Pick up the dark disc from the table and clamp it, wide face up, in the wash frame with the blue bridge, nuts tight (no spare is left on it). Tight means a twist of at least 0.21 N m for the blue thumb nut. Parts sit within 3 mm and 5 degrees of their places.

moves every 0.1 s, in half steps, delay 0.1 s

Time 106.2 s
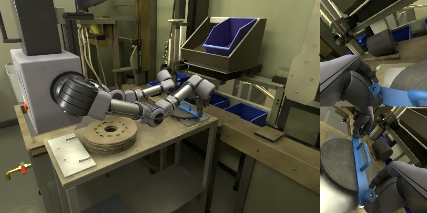C524 R558627525512599508508491599024t515526625i522567626m505564625r489540566l473537559e487599454 L519627575511599508473511404024t515473625i522434625m505433626r489460566l473462559e439599506

R497502501511600510500t502519495i499490497m500492497 L497502501512600508500t501483495i499508498m500509496
R497502501513610510500m500493497r500500497l500500497 L497500501514610509500r500500497l500500498
R498500504513612510500t504517495i499489497m500492497r500500497 L497500501514612509500m500509497r500500497l500500498
R500500504512612508500l500500498 L499500502511614510500i499508498l500500498
R500500504512612508500r500500497l500500498 L499498502511612510500r500500497l500500498
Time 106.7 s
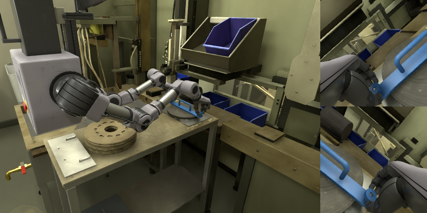C524 R558627524510599508586487549021t513528624i522565625m505562624r489540561l473537556e472606460 L519628575510599509406512468022t516471624i522435625m505434625r489460561l473462555e432605515

R499500506512614508500 L499498502512614508500
R500498504509584504500t502509498i500495499m500497499r500500499 L499498502509584504500t500492498i500504499m500505498r500500499
Rt501500500i500501500m500500501r500500502l500500501 L501498503502536501500t500499500i500499500m500499500r500500502l500500501
R500500504497480497500t501500500m500501500r500500502 L502500501496480498500t499500500r500500502
R500500504492430494500i500502500m500501500 L502500501491430496500t499500500i500499500m500499500
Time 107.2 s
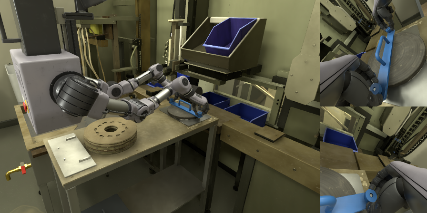C524 R557627525511599508599489501025t512525624i522566625m505564625r489540561l473537555e470600465 L518627575511599509402509519025t516474624i522434625m505433625r489460561l473462555e432598526

R499502502488400492500t501501500m500501499 L501500498488400492500i500499500m500499500
R501500498489390490500t501500500i500502500 L501500498487390490500t500500499i500499500m500498500
R501500498489392490500t500497500i500504500m500503500 L502500501489390490500t501502500i500497500m500497500
R500498500489388490500m500503500 L504500502489388490500i500498500m500497500
R500498500489388490500t502502500i500495500m500498501r500500505l500500504 L503500499489388490500t500497501i500501500m500505500r500500505l500500505
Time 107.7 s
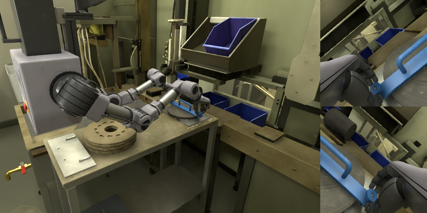C524 R557628525511599508554487583031t513523624i523570625m505567625r489540561l473537555e477606456 L518628576511599507431513429030t516475624i523430625m505430626r489460561l473462555e434605508

R501498498488392492500t502502500i500495500 L503500499490390493500t499495500i500501500m500506500
R500496500492416494500i499495500m500496500 L502498501494414495500t499494500m500506500l500500503
R503496499498462499500t501502500i500499500m500499500 L502496501499462497500t500497499i500502500m500502499
R498502499501496503500t501508499i500496499m500497499r500500499l500500499 Lt502489497i500505499m500505497r500500499l500500499
Rt501515497i499493498m500495498r500500497l500500498 Lt503483495i499507498m500507496r500500497l500500497
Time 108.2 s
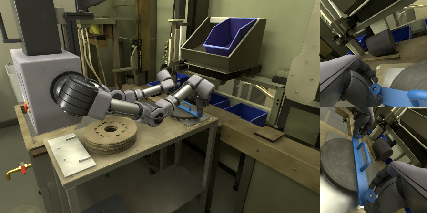C524 R557627525512599509502491600025t515525625i522566626m505564625r489540566l473537559e489597453 L519627575511599508479511403024t515473625i522433625m505434626r489460566l473462559e439598506

Rt502518495i499490497m500492496l500500497 Lt501487497i500505499m500506498
Rr500500497 Lr500500497l500500497
Rt503517495i499489497m500491497r500500497l500500498 L499498502500502500500r500500497l500500498
Rl500500498 Ll500500498
Rr500500497l500500498 Lr500500497l500500498
